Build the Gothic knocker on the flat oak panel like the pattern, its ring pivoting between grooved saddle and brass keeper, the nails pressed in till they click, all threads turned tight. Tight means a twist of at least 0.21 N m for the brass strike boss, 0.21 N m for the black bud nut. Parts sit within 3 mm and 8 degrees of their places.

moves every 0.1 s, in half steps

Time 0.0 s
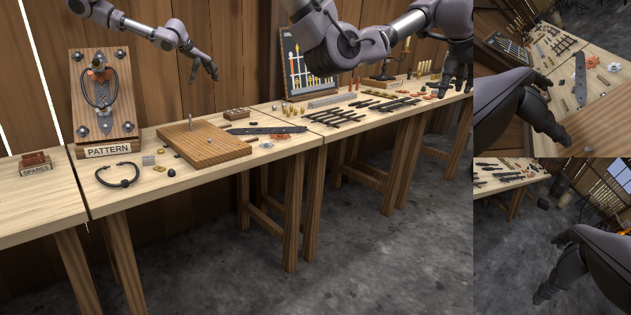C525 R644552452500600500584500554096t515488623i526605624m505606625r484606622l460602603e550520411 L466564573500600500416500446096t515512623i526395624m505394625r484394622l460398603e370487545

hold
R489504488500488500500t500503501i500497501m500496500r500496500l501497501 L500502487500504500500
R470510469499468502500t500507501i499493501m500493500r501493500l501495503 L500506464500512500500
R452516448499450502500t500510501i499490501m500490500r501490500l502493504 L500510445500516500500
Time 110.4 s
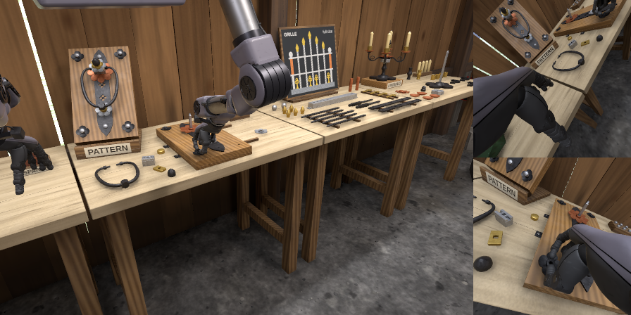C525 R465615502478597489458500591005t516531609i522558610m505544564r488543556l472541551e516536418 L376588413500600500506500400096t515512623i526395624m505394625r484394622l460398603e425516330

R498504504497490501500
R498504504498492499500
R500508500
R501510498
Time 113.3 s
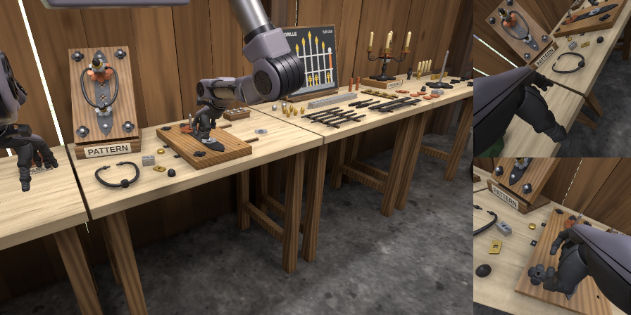C525 R467602506479597487453502588013t515527608i523566610m505544574r489540566l473538559e525533424 L377588416500600500506500400096t515512623i526395624m505394625r484394622l460398603e427516335

B524463500
B528456500
B532451500
B534447499
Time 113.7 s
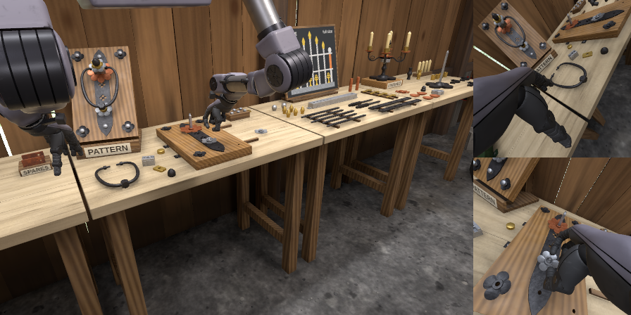C525 R475602524479597487453502588013t515527608i523566610m505544574r489540566l473538559e534533443 L386588434500600500506500400096t515512623i526395624m505394625r484394622l460398603e436516354

B537443499
B537443500
B538442500
B537443500
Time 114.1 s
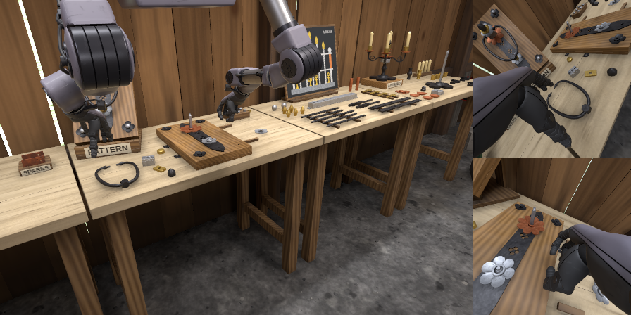C525 R489602554479597487453502588013t515527608i523566610m505544574r489540566l473538559e546533469 L399588464500600500506500400096t515512623i526395624m505394625r484394622l460398603e449516381

B535447500
B532451500
B528456499
B524462499
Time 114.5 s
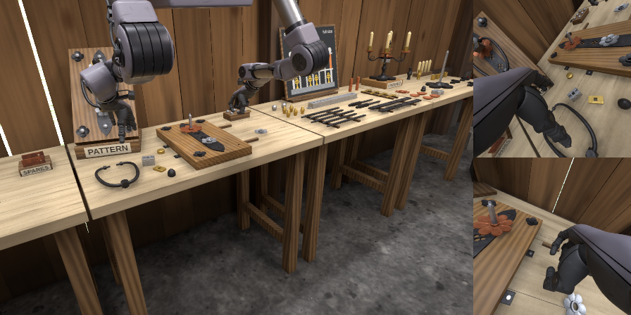C525 R499602575479597487453502588013t515527608i523566610m505544574r489540566l473538559e557533492 L409588485500600500506500400096t515512623i526395624m505394625r484394622l460398603e459516405

B519470500
B514479500
B509487500
hold
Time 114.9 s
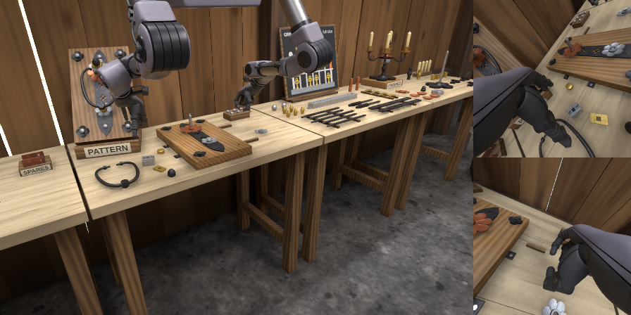C525 R505602588479597487453502588013t515527608i523566610m505544574r489540566l473538559e563533503 L416588498500600500505500400096t515512623i526395624m505394625r484394622l460398603e465516416

hold
hold
hold
hold
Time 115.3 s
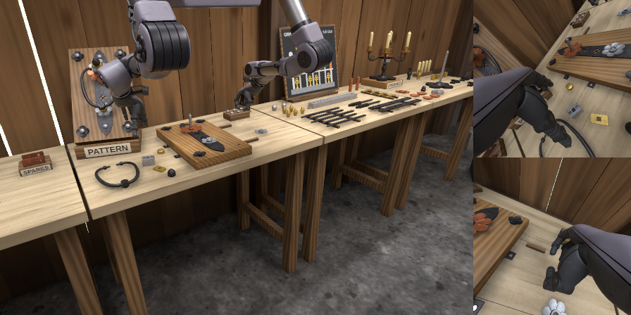C525 R505602588479597487453502588013t515527608i523566610m505544574r489540566l473538559e563533503 L416588498500600500505500400096t515512623i526395624m505394625r484394622l460398603e465516415

hold
R498500504500502500500
R493502532500510500500
R487504563500518500500
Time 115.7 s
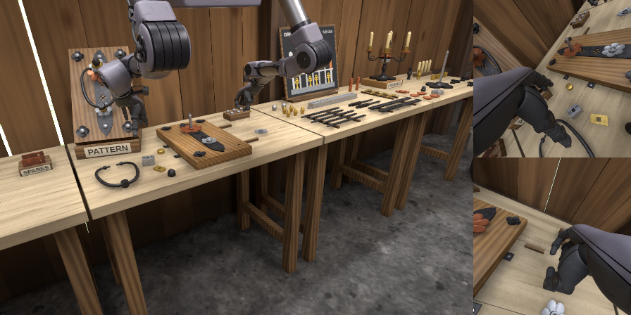C525 R505602589479597487455502589013t515527608i523566610m505544574r489540566l473538559e561534505 L416588498500600500505500400096t515512623i526395624m505394625r484394622l460398603e465516416

R481506589500524500500
R477506600500530500500
R475508604500532500500
R475508604503532499500
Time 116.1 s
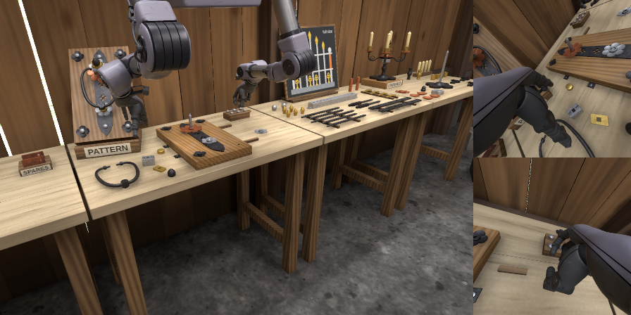C525 R501603608476597491472502596013t515527608i523566610m505544574r489540566l473538559e551542519 L416588498500600500505500400096t515512623i526395624m505394625r484394622l460398603e465516416

R478508603503532499500
R476510602501532498500
R477510605501532498500
R474512606503532499500
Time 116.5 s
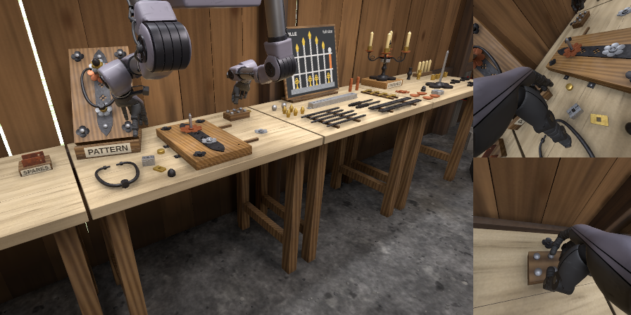C525 R495606633475597498498502600013t515527608i523566610m505544574r489540566l473538559e538545535 L416588498500600500505500400096t515512623i526395624m505394625r484394622l460398603e465516416

R476514602503530499500
R476518598501530498500
R483520579501524498500
R487520558500518500500
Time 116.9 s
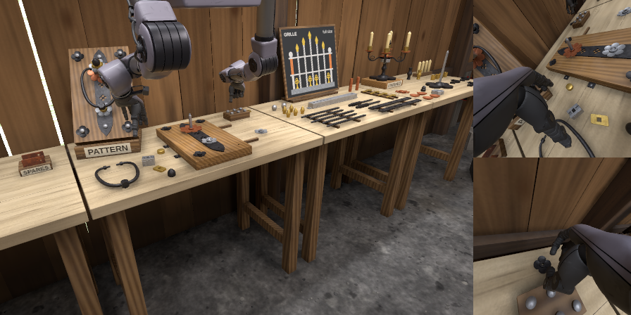C525 R491609654475597503519502598013t515527608i523566610m505544574r489540566l473538559e525544553 L416588498500600500505500400096t515512623i526395624m505394625r484394622l460398603e465516416

R495514529500510500500
R497506510
hold
hold
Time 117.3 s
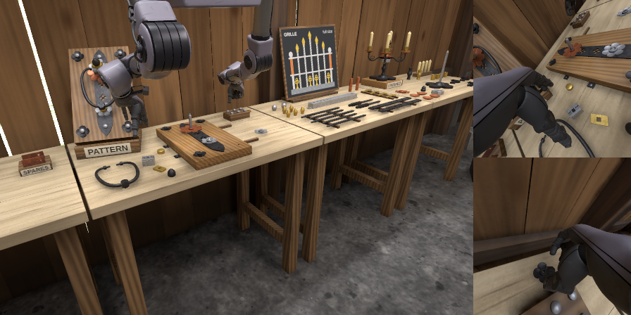C525 R490611658475597504523502597013t515527608i523566610m505544574r489540566l473538559e522542557 L416588498500600500505500400096t515512623i526395624m505394625r484394622l460398603e465516416

hold
hold
R499500497
hold
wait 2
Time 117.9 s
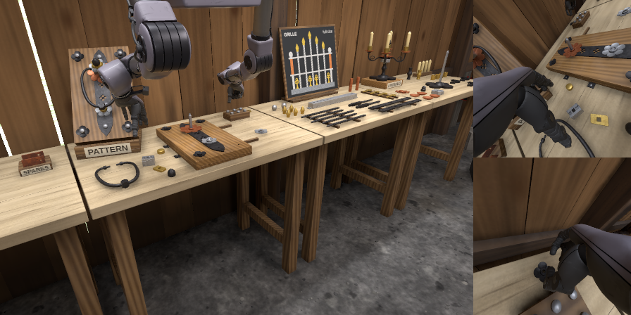C525 R490611657475597504523502597013t515527608i523566610m505544574r489540566l473538559e522542557 L416588498500600500505500400096t515512623i526395624m505394625r484394622l460398603e465516416

R502526501
R502550501503500499500
R500556500
R500548500
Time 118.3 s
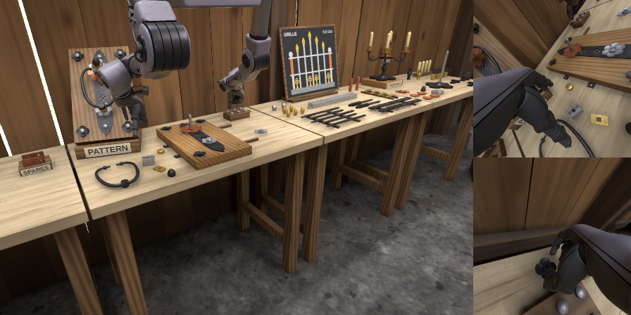C525 R490619657476597505523501597013t515527608i523566610m505544574r489540566l473538559e519541559 L416588498500600500505500400096t515512623i526395624m505394625r484394622l460398603e465516416

R502538501
R500528500t501501500i500498499
R500516500t500504500i499494499
hold
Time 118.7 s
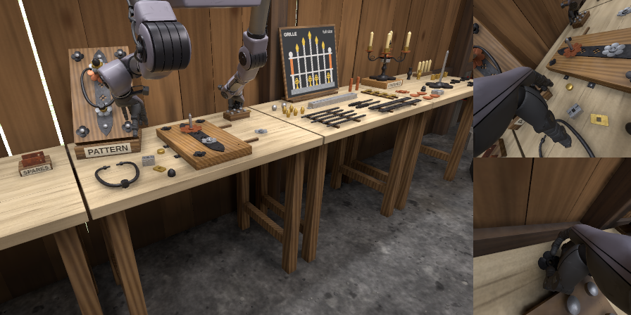C525 R490626658475597505523500597011t516528608i522564609m505544574r489540566l473538559e517540563 L416588498500600500505500400096t515512623i526395624m505394625r484394622l460398603e465516416

Rt500504500i500495500
Ri499496500
Ri499496500
Rt500502500i500495500
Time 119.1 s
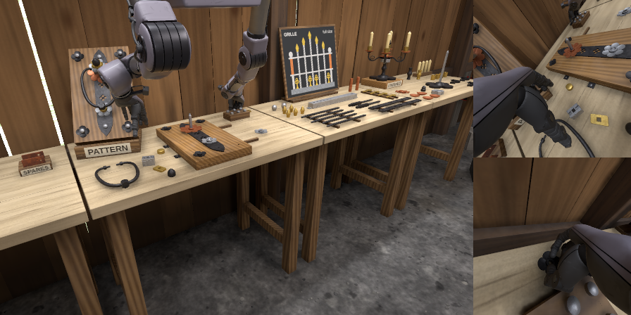C525 R490626658475597505523500597004t516532608i522559609m505544574r489540566l473538559e517540563 L416588498500600500505500400096t515512623i526395624m505394625r484394622l460398603e465516416

Rt500499500i500499500
Rt501503498i500497497m500500499r500500499l500500499
R501494498t501507496i500493495m500500497r500500497l500500497
R500484500t501510496i499491495
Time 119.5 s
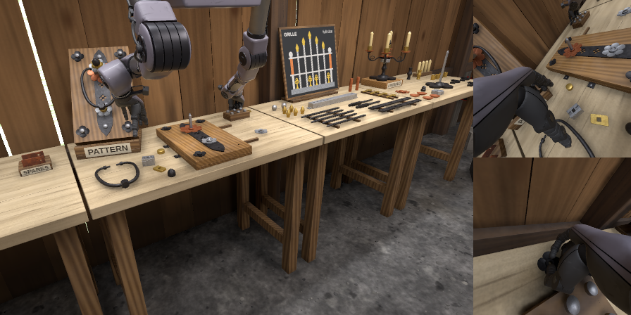C525 R490625657476597505523500597004t516532608i522558609m505544573r489540565l473538558e517540563 L416588498500600500505500400096t515512623i526395624m505394625r484394622l460398603e465516416

R498474499m500500497r500500497
R500466500t501507498i500493497m500500497r500500497l500500498
R500450500t501505499i500495498m500500497l500500498
R500436500m500500497r500500497l500500498
